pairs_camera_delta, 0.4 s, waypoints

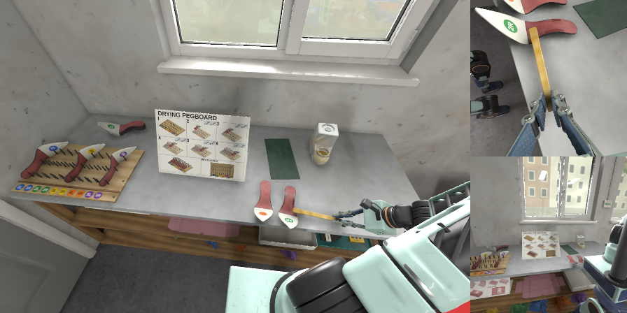R 403 245 750, -40 31 86, 23 -87 43, 13. Base. Head 6 49. Camera 762, 0 -66 -75

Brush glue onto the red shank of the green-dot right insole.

position x=-51 y=-10 z=+10 rotation rx=+0.0 ry=+1.0 rz=-0.3 grip=-4 | base forward=+0 left=+0 turn_left=+0.0 | head pan=-0.2 tilt=-0.1
